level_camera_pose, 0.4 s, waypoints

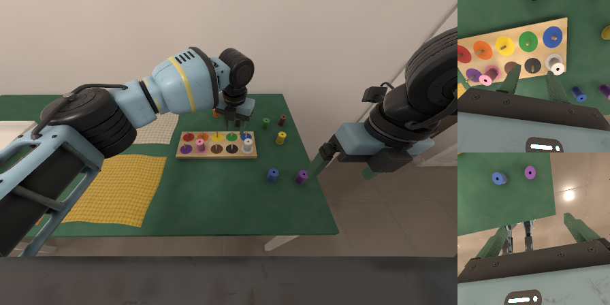R 236 280 164, 0 100 0, 100 0 0, 110. L 18 373 399, 1 100 5, 92 1 -38, 49. Base. Head 0 52. Camera 480, 0 79 62, 100 0 0
R559570291500600500600500500110 L505593350501600505592501462049 B500500500 E500500

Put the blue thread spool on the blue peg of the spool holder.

L481592355503599515596501474053
